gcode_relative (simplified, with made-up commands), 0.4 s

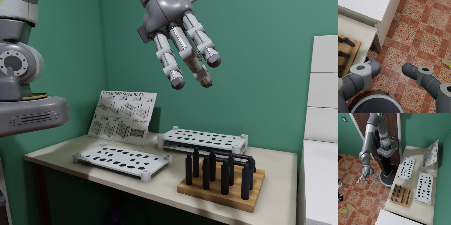R 266 -517 387, 25 -45 -86, -82 -56 6, 31, tips 0 -34 175, 30 122 159, 0 21 176, -30 122 159. Camera -94 -797 410, 67 71 -20, 72 -69 -2

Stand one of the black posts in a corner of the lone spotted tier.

G91 G1 X15.6 Y21.3 Z-15.9 A0.2 B-3.0 C9.7 S36.2
M100 (thumb) 0.0 0.5 1.0
M100 (index) 0.0 2.0 -2.0
M100 (middle) 0.0 7.9 2.0
M100 (ring) 0.0 2.0 -2.0
